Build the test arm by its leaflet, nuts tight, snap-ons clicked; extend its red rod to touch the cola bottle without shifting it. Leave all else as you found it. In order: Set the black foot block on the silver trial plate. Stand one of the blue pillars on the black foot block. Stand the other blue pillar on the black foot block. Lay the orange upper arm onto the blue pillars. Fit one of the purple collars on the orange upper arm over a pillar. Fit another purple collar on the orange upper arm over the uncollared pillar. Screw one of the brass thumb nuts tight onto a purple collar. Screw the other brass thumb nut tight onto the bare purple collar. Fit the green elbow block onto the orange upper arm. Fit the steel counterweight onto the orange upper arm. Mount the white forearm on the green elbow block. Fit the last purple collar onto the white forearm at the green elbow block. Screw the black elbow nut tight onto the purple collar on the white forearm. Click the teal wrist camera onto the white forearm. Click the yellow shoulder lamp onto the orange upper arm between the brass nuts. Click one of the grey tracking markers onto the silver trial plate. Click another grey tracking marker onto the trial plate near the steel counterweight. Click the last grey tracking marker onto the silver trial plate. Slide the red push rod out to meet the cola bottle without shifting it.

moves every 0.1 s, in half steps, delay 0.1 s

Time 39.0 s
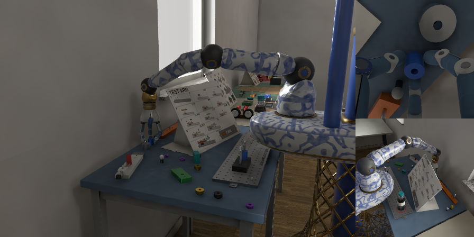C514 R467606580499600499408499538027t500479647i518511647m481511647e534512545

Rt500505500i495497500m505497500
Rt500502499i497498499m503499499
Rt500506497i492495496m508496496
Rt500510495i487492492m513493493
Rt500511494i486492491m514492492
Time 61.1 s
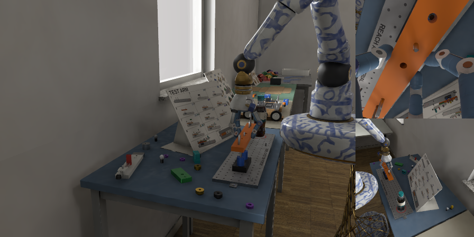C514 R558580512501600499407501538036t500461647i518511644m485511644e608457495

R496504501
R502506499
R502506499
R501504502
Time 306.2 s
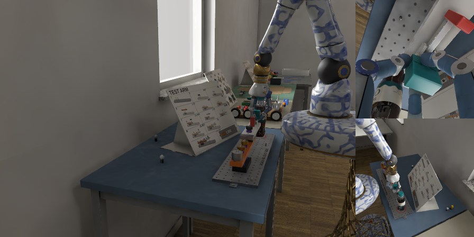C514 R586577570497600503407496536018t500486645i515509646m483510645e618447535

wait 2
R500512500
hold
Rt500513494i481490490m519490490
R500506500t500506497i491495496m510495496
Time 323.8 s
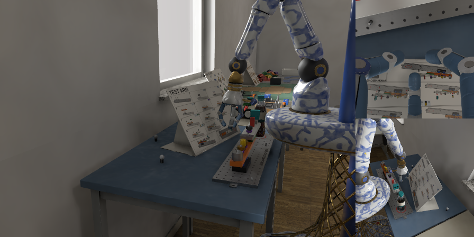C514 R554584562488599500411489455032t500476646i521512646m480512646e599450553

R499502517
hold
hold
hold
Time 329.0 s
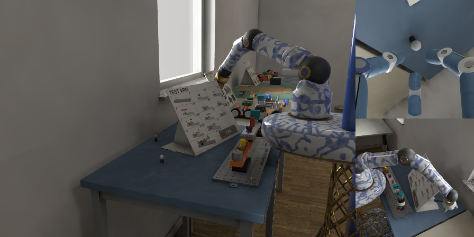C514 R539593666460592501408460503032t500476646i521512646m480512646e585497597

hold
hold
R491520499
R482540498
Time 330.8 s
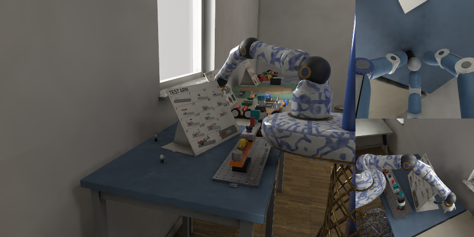C514 R534604665460592502408460504024t500481646i518510646m484510646e583505598

Rt500504500i497498500m504497500
Rt500504500i497498500m504497500
Rt500504500i497498500m502499500
Rt500499500i497498501m499500500
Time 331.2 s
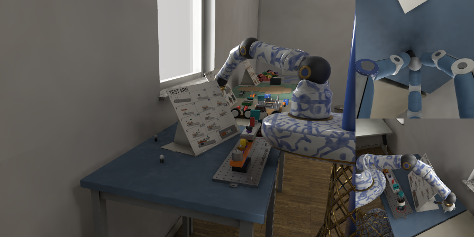C514 R534604665460592502408460504016t500485647i515508646m487508647e583505598

Ri496498501
Rt500503499i498499499m505496498
Rt500507497i495498496m508495496
Rt500505498i498499497m507496497
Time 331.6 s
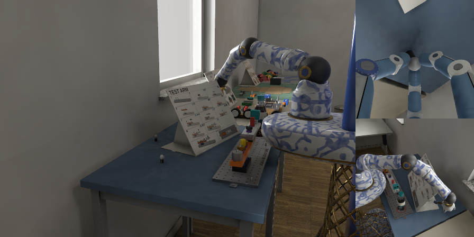C514 R534604665460592502408460504014t500485647i513507647m487508647e583505598

Ri497498498
Rt500504499i496498498
hold
hold
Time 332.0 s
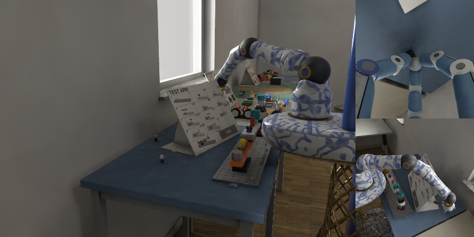C514 R534604665460592502408460504014t500486647i514508646m488508647e583505598

R507474502m506495497
R513444506
R525418513t500505498m507495497
R538402519e519446487
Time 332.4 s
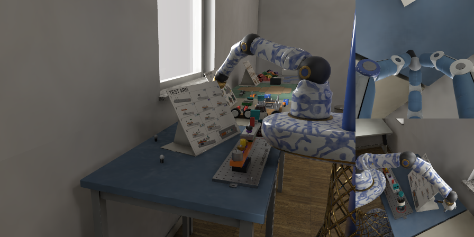C514 R537593667460592502408460503013t500486647i513508646m488508647e585498597

R545392521i495497498m508495496e521446487
R546388523t500506497
R548388522
R549388521497502499500
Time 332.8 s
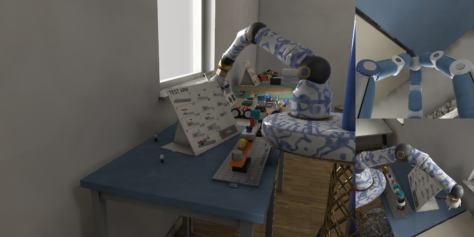C514 R547569671460592502408460503013t500486646i514508646m488508647e591487595

R549388509495510497500i494497497
R549394490489522493500
R545418453479546488500
R535448416469568483500
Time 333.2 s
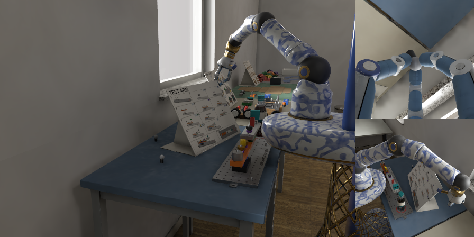C514 R557549670464593502409464518013t500486646i513508646m488508647e595479592

R525478392466580480500
R516502385467586477500i495498498m508494495e466446410
R512514380470588474500
R510518379474588473500
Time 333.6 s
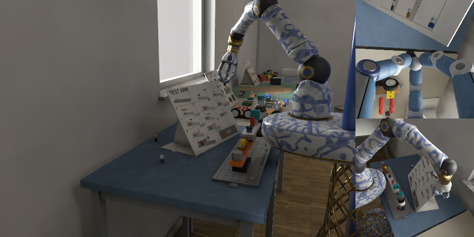C514 R562546646477597498434486574013t500486646i513508646m488508647e591464574

R512518380478590472500
R510518380482590470500
R508522381485590469500
R510528385487590468500
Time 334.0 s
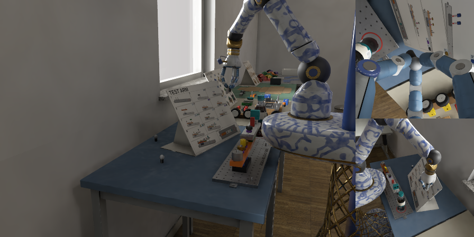C514 R565551617495600492504508600013t500486646i514508646m488508647e586455550

R508536394492590469500
R507546403497590467500e458514438
R507556413501590466500e440530442
R505566422503590465500
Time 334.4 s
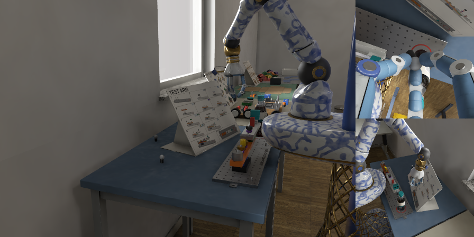C514 R567560597510599487561504579013t500486646i514508646m488508647e581455540

R505576433507588466500
R503582440513586464500
R504586442517586463500
R503588446518582465500
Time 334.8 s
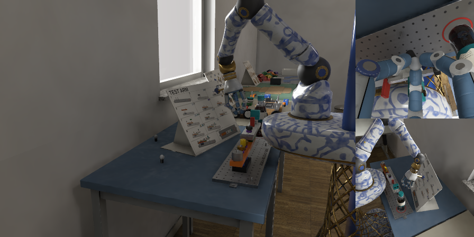C514 R569580581528594481595474515013t500486646i514508646m488508647e560473527

R504580454519572468500
R502568463518558473500
R502552476511536484500e470560481
R501536489504516494500
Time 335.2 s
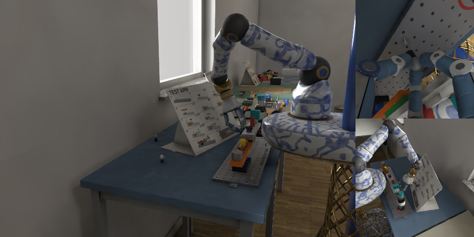C514 R570595572539589478585456471013t500486646i514508646m488508647e550490521

R501518497
hold
hold
hold
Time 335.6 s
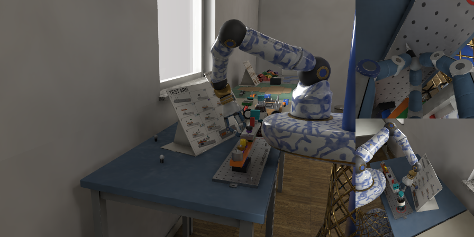C514 R570597572539589477584456469013t500486646i514508646m488508647e549492521

R500500500502500499500
R499504498505500496500
R501506497504500494500
R501506497
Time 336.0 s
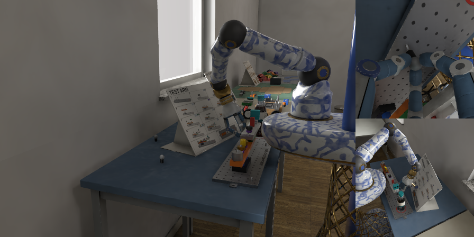C514 R570598571541589479583455467013t500486646i514508646m488508647e549493519

R500506500
R500506500
R500508500
R500510500
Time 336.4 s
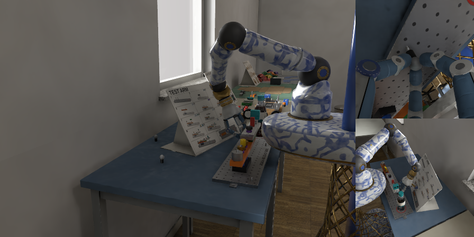C514 R570599571541589479583454467013t500487646i513508646m488508647e548494519

R500510500
R500510500
R500508500
R500506500
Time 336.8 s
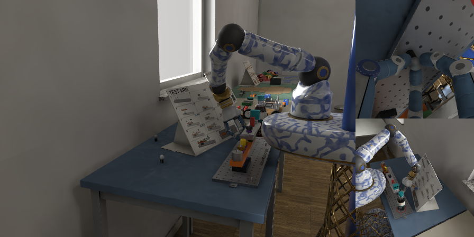C514 R570602571541589479583454467013t500487646i513508646m488508647e547495520

R500504500
R500500500t501505498i495498498m509493495
hold
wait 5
R499500498t501509495i488495494m515490490
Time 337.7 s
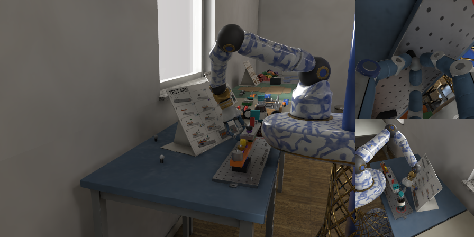C514 R570602571541589479583454467013t500487646i513508646m488508647e547496520

R499502498t501515492i481490489m521486485
R500504500t501516491i480490488m522485484
R500504500t501515492
R500506500t501515492m522485484
R500508500t501515492
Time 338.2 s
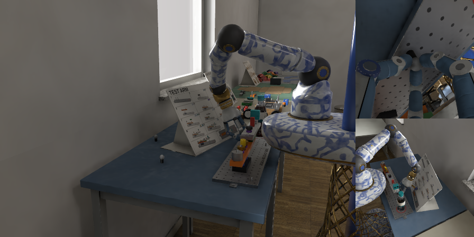C514 R570602571541589479583454467011t500488645i513508646m489508646e547496520

R499510498t501515492i482489489
R499512498t501514492i482489490
R500514500
R500514500t501513493
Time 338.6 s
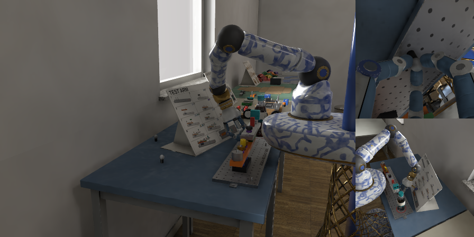C514 R570603571541589479583454467011t500489645i513509646m489510646e547496521

Rt500514493i481487488m520485486
R501514497
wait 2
R501506497t500509495i486490492m515488491
R501498497t500503499i496497498m505496498
R499498498t500499500i500501500m500501500
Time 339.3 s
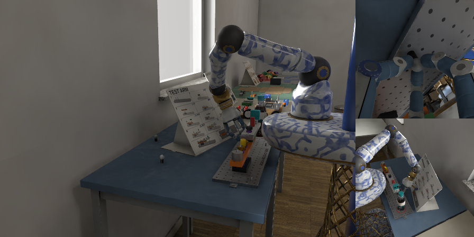C514 R570603571541589479583454467011t500489645i513510646m489510646e547496521

R498494501i501501500m499501500
R489472504499496503500t500499499i501501500m498501500
R480444509496490508500t500499499i501501500m498501500
R480414509489466518500t500493500i506503500m494503500
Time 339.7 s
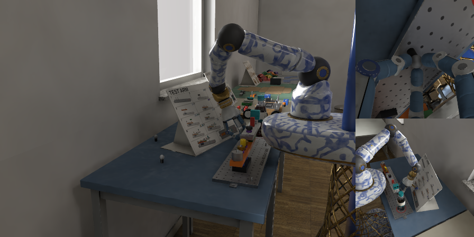C514 R569600572541589480583455469015t500487645i514510646m488511647e548494520

R481390506483438531500t500490501i506503500m492502500
R482378504483424537500t500491501i505501500
R484374503486418539500
R484376503489414537500t500497501m498500500
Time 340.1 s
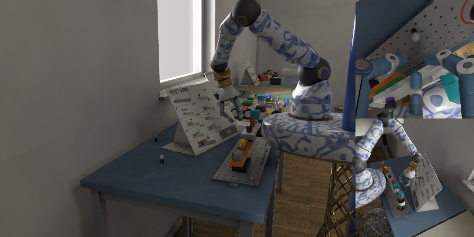C514 R564577574528595485596474509029t500478646i520513646m481513647e563471519

R482378504493412536500
R477384506496410533500
R470394510498408530500
R456414519501404527500e580472536
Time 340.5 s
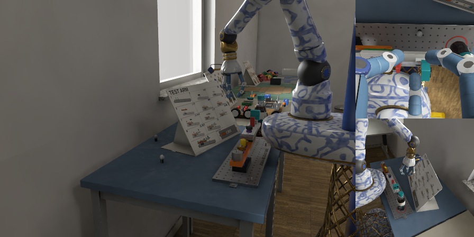C514 R559551575507599492573501569032t500476647i521512646m479513647e595448522

R439434527505400526500e520494523
R420456533505398521500
R406476540505396520500
R394498549506394519500
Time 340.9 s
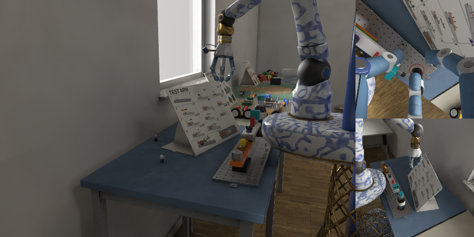C514 R546535580493600494505507600032t500475647i521512646m479513647e602445528

R389510552506394519500
R385516554508394518500e406556553
R383518554510396522500e416562562
R383518552510396524500
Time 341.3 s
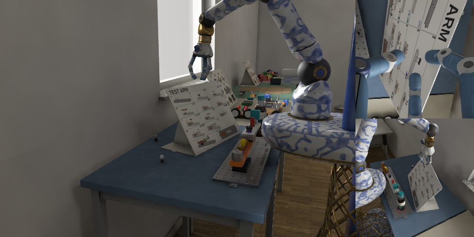C514 R522536591487599490431498572032t500475647i521512646m479513647e580455537

R385518554513396525500
R384522552515396527500
R385530547515398527500
R396556535515408527500
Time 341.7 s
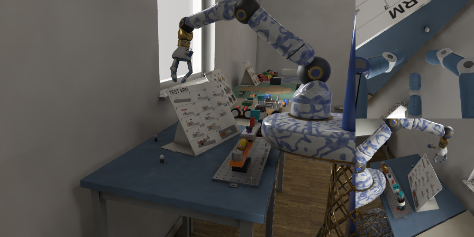C514 R497539603481597485402480501032t500475647i521512646m479513647e566473554

R412586519513422525500
R439606495508448518500
R467622477506472511500
R486626465e477510470
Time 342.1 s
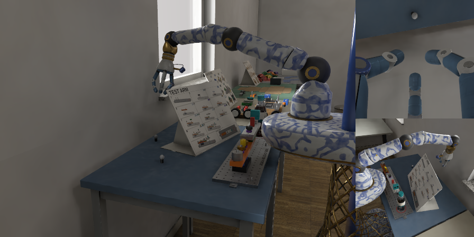C514 R478555607476595481421469446032t500475647i521512646m479513647e557497568

R495624461501498502500e478512467
R499612466
R502594470
R502568476
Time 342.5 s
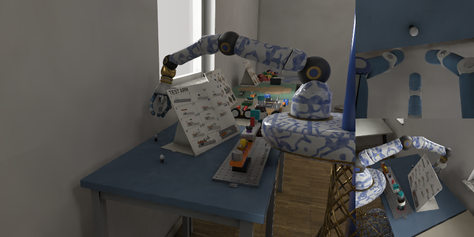C514 R476582599475595480425468442032t500475647i521512646m479513647e553500563

R501544485
R502522493
hold
hold
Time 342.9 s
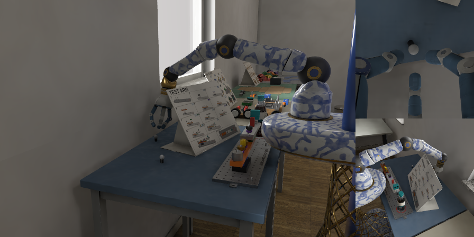C514 R476592596475595481425468442032t500475647i521512646m479513647e551503562

hold
R491522499
R486544496501500497500
R485546494
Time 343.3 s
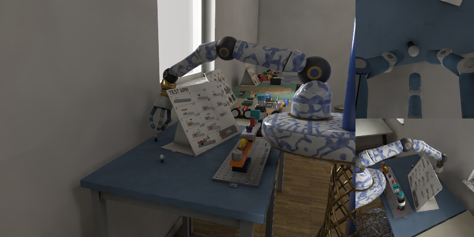C514 R475596595475595481425468442032t500475647i521512646m479513647e551505562

R489538493
R494528494
R495518497
R497508499
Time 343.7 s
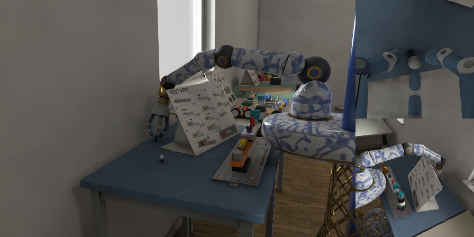C514 R473603594476595481425469442032t500475647i521512646m479513647e549513562

hold
hold
hold
Rt500505500i497498501m504497500
hold
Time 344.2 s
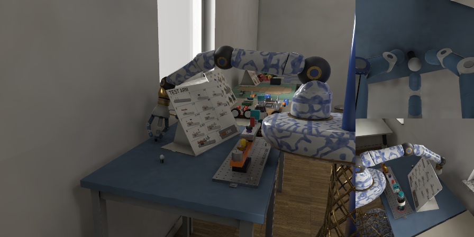C514 R472604594475595481425469442032t500476647i521512646m479513647e549514562

Rt500506500i496498500m504497500
Rt500506500i495497500m504497500
Rt500505500i495497500m504497500
Rt500505500i495497500m505497500
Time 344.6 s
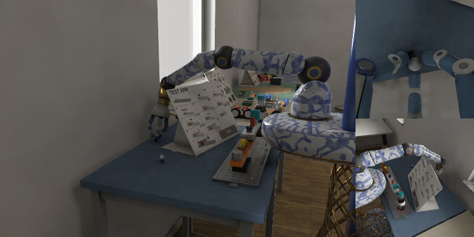C514 R472604594475595481425469442020t500483647i516510647m484509647e549514562

Rt500505500i495497500m505498500
Rt500502499i498498499m502499499
Rt500504497i494496496m506497496
Rt500505497i492495495m508495495
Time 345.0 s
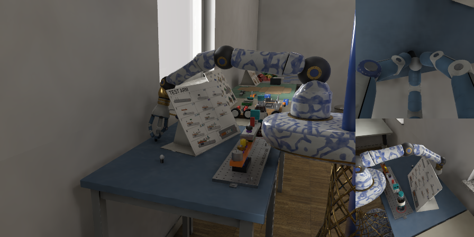C514 R472604594475595481425469442015t500486647i514508648m486508647e549514562

Rm507496496
hold
hold
R499470498
R499436496
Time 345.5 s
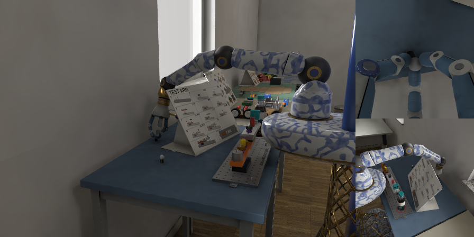C514 R472604594475595481425469442013t500486646i513508647m487507646e549514562

R502406493
R501386491499500498500e509438482
R501374489499500496500e511444482
R500370487499498496500e511452490
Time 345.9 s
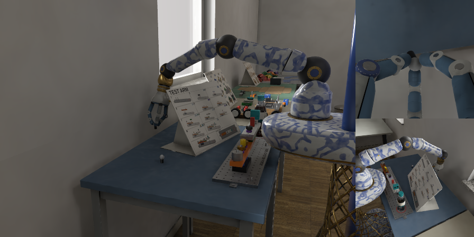C514 R472585593475595481425469442013t500486646i513508647m487507646e551501559

R501370489499498496500e513462496
R502370487497500497500e513468496
R511374475499506496500e519450481
R525382460501512496500e530426463
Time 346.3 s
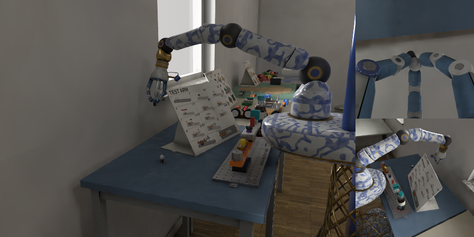C514 R473553590477595481424470443013t500486646i513508647m487507646e555488555

R549406439501524497500e549392426
R568434420503534497500
R582462405504540499500
R588488403504544501500
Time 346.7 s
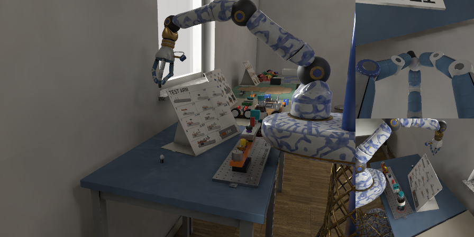C514 R484535575475596487413472459013t500486646i513508647m487508646e571463536

R588516405503544501500
R582540407503540501500
R568568420502534499500
R554592435500526500500i492497497m506495497
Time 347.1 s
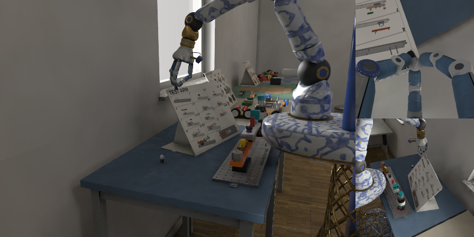C514 R502541554469595498406469487013t500486646i513508647m487508646e590450523

R538610451501518502500
R528616463501512502500
R520606472500508500500e455524486
R514590480500506500500
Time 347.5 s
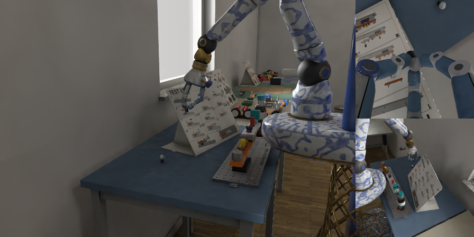C514 R510565544468595502405468499013t500486646i512508647m486507647e585453520

R510566486501504502500i494496496m507497496
R508542491
R504520494500502500500
hold
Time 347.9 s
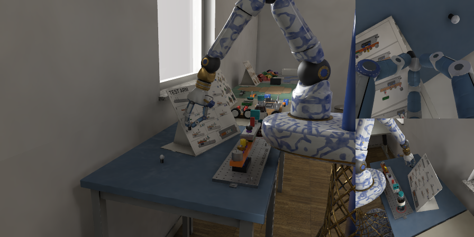C514 R511577541468595503405467502013t500486646i513508646m486507646e580456520

hold
hold
hold
B496502500
B489507500
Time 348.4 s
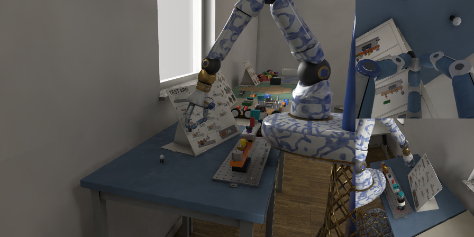C514 R512578541468595503405468502013t500486646i513508646m486507646e580456520

B482511500
Ri494495497m507497497 B476515500
B470519501
B466521501
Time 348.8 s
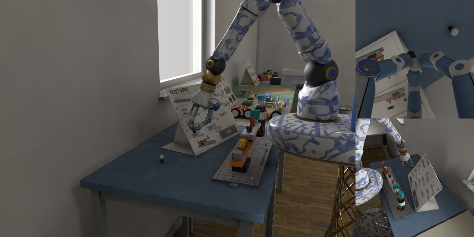C514 R518578532468595503405468502013t500486646i513508646m486507646e587456510

B463523500
B462524500
B462523501
B464522501
